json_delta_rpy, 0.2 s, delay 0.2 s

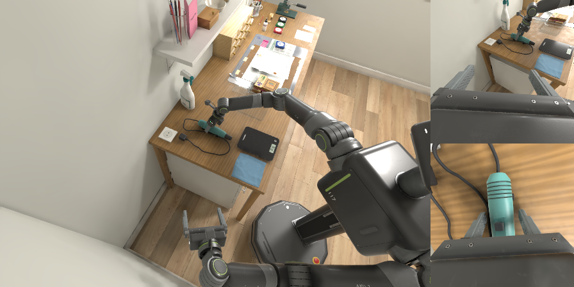R 370 -706 789, 29 -12 -95, -77 -62 -15, 64. L 599 -178 1072, -14 -88 -45, -97 22 -14, 110. Camera 664 -6 1848, -23 -47 -85, -94 35 6

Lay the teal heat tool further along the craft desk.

{"right": {"grip": 0.27}}
